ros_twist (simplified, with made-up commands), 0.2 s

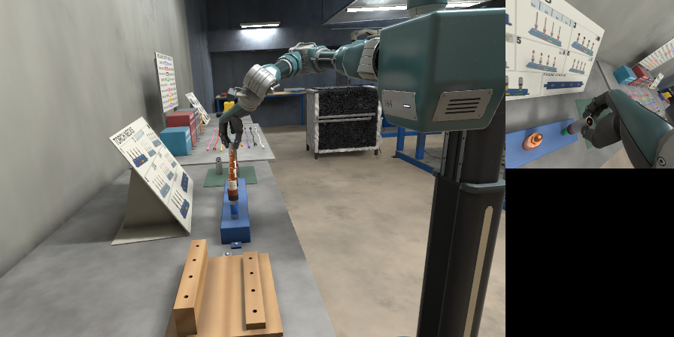R 469 -299 975, 2 -6 -100, 73 -68 5, 14, tips 15 32 124, 24 61 125, 6 61 125, -10 43 56, -22 42 51. Base. Camera 471 667 1180, -6 -96 -29, -100 8 -5

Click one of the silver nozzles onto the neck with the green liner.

twist: {linear: {x: 0.001, y: -0.002, z: 0.012}, angular: {x: 0.00, y: 0.00, z: 0.00}}
gripper: {position: 0.001}
thumb: {thumb_x: 0.000, thumb_y: 0.000, thumb_z: 0.000}
index: {index_x: 0.000, index_y: 0.000, index_z: 0.000}
middle: {middle_x: 0.000, middle_y: 0.000, middle_z: 0.000}
ring: {ring_x: 0.000, ring_y: 0.000, ring_z: 0.000}
little: {little_x: 0.000, little_y: 0.000, little_z: 0.000}
cmd_vel: {linear: {x: 0.000, y: 0.000}, angular: {z: 0.00}}
